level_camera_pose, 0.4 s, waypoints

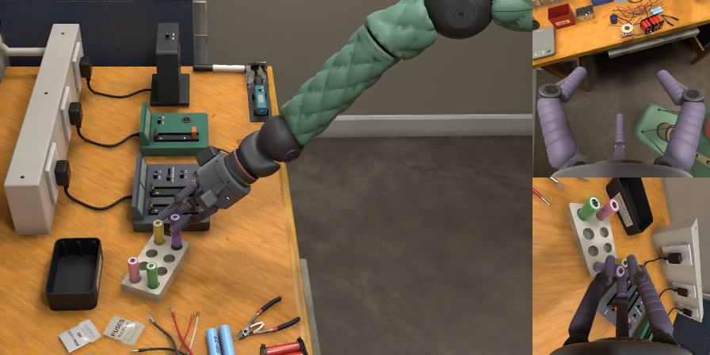R -126 873 891, -75 65 -14, -64 -76 -12, 22. L 500 674 394, -80 59 10, -11 -31 94, 102. Camera 964, 3 65 76, 100 -4 0
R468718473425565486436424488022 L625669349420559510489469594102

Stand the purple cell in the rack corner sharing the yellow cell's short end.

R468720473424564488438423485020
